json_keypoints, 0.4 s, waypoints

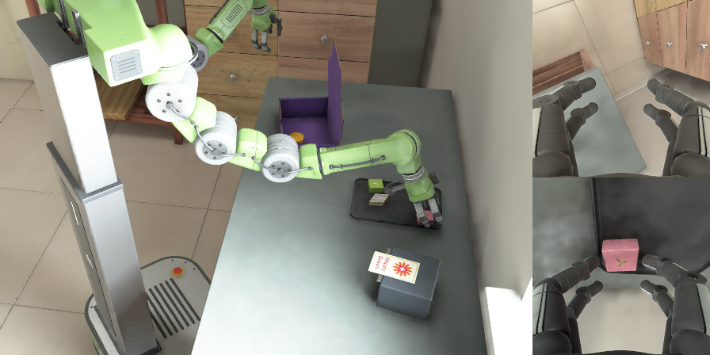R 640 -570 35, 36 -27 -89, 61 80 0, 52, tips 18 -35 147, 18 34 147, -18 33 147, -18 -34 147. L 688 309 152, 33 17 -93, 83 42 37, 62, tips 18 39 147, 18 -39 146, -18 -39 146, -18 39 146. Base. Camera -381 -1313 1208, 41 63 -66, 84 -55 -1
{"right": {"points": [597.2, -537.8, 142.6, 618.5, -598.9, 35.3, 662.4, -541.3, 35.6], "thumb": [18.5, -34.5, 146.7], "index": [18.4, 33.9, 147.0], "middle": [-18.4, 33.5, 146.9], "ring": [-18.4, -33.5, 146.9]}, "left": {"points": [649.2, 289.4, 264.0, 722.7, 326.6, 167.5, 654.2, 292.3, 137.2], "thumb": [18.4, 39.1, 146.8], "index": [18.4, -39.2, 146.4], "middle": [-18.4, -39.2, 146.4], "ring": [-18.4, 39.2, 146.4]}, "base": [0.0, 0.0, 0.000]}

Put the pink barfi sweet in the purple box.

{"right": {"points": [597.3, -538.0, 137.1, 618.7, -599.5, 29.9, 662.9, -541.4, 30.3], "thumb": [18.2, -35.0, 146.5], "index": [18.4, 34.2, 147.0], "middle": [-18.4, 33.6, 146.8], "ring": [-18.4, -33.6, 146.8]}, "left": {"points": [649.0, 289.4, 264.1, 722.5, 326.6, 167.5, 654.0, 292.3, 137.4], "thumb": [18.4, 39.3, 146.8], "index": [18.4, -38.6, 146.9], "middle": [-18.4, -38.6, 146.9], "ring": [-18.4, 38.7, 146.9]}, "base": [-0.1, 0.2, 0.000]}
